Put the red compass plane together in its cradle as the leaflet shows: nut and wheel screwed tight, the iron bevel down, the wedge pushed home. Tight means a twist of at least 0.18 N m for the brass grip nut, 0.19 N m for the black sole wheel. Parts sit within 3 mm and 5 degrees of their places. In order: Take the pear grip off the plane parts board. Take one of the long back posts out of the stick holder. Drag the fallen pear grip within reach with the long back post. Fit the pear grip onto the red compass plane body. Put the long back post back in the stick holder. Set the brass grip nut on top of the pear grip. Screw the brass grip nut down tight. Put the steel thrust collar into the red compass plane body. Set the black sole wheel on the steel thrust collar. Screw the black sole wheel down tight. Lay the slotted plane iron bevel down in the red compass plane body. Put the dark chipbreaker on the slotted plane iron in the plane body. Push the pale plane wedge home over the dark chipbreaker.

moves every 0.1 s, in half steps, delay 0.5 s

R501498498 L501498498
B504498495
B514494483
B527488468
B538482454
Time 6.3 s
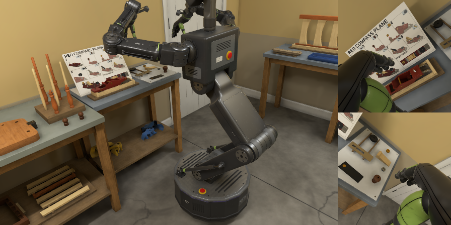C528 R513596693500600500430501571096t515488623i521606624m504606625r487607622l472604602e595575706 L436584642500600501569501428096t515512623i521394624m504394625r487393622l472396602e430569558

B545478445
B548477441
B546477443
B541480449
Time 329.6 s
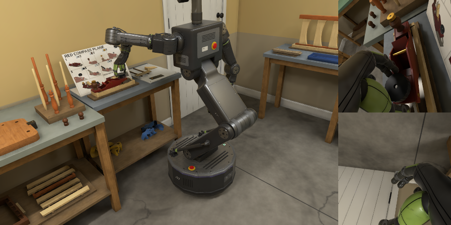C528 R577753732489496599479598501070t515505624i524589625m506590626r490540566l478539560e605659694 L408645668500600499550501587061t515492625i524415625m506415625r490460566l478461560e417574620

L502498501500502500500t500496500m500499500
L502498501500510500500t500496500
L500498500501544498500t500496500
L501500498501582498500t499500500e498484452
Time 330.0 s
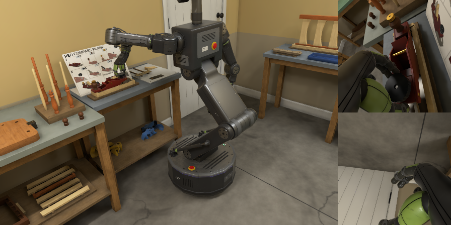C528 R577753732489496599479598502070t515505624i524589625m506590626r490540566l478539560e605659694 L408646668500600499551501586053t515488625i524420626m506420626r490460566l478461560e417574620

L502500497501600498500t500496499i500502500m500503499r500500499
L502498497500604500500t500491499i500505500m500505499r500500497l501500498
L502498497500602500500t501487498i500507500m500507499e503498406
L501500498501602498500t499488498r500500497l501500497e508520393
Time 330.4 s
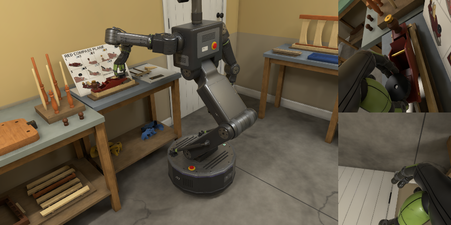C528 R577753732489496599479598501070t515505624i524589625m506590626r490540566l478539560e605659694 L408645668500600499557500582051t516484625i523418625m506418625r490460566l478461560e417574619

L501500498500602497500t499487498i500506499m500507499r500500497
L500500497501602498500l501500498
L500500497501596498500r500500497l500500498
L500500497501588498500l500500498
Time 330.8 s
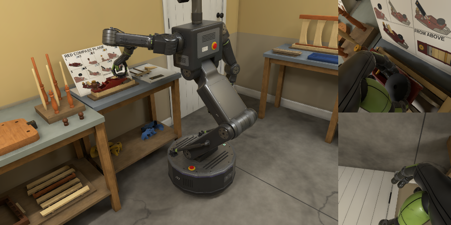C528 R577753732489496599479598502070t515505624i524589625m506590626r490540566l478539560e606660694 L409646668500600500598500521048t516483625i523420626m506419625r490460564l479461559e417572606

L500502497500582497500
L500502497500576497500r500499497l500499498
L498502499501570496500
L498502499501568496500
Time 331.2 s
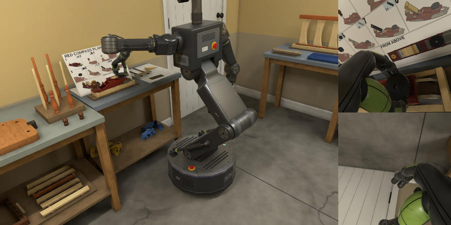C528 R577753732489496599479598502070t515505624i524589625m506590626r490540566l478539560e605659694 L409645667500600499585500447047t516482625i524420625m506420625r490460561l479461556e420577583

L500502500500566497500r500499498l500499498
L500502500500566497500e490510517
L499500502500570497500e485522524
L499500502500578497500r499498499l500499499
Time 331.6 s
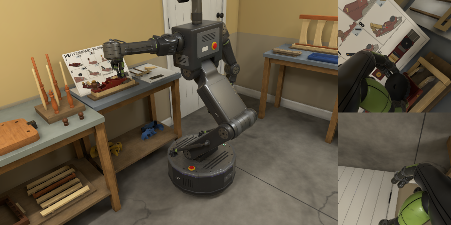C528 R577753732489496599479598502070t515505624i524589625m506590626r490540566l478539560e605659694 L408645667499600499540500408047t516482625i524420625m506419625r490460559l479460553e424581571

L499500502500586497500
L499500502500596497500
L499500502500602497500
L499500504501604498500
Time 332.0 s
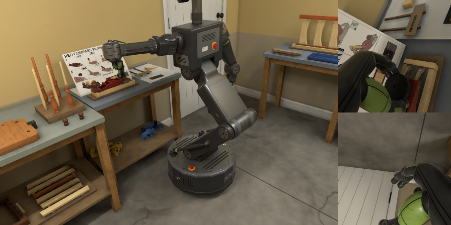C528 R577753732489496599479598502070t515505624i524589625m506590626r490540566l478539560e605659694 L408645666499600500491500400047t516482625i524420625m506420625r490459556l478459551e424582572

L499500504500604500500
L499498504500604500500e491496599
L499498504500594500500e495486593
L500498503498556499500
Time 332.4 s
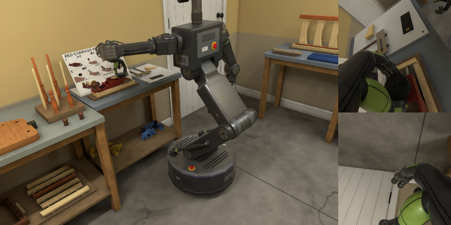C528 R577753732489496599479598502070t515505624i524589625m506590626r490540566l478539560e606659694 L407646666500600500431500427047t516482625i524420625m506420625r490457556l478458551e419585583

hold
L502498501499502502500
hold
Lt498491499i499504500m500505500
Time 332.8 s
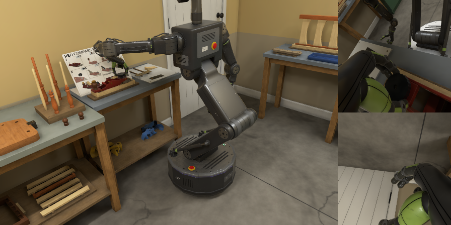C528 R577753732489496599480598502070t515505624i524589625m506590626r490540566l478539560e605659694 L407646667501600501400501496047t516482625i524421625m506420625r490457556l478458551e415586604

L500498500t499497500i500501500m500501500
L501498498500490500500t500501500i500499500m500499500
L501498498499452502500t500503500i500497500m500497500
L502498497499414502500t500506500i500494500m500495500
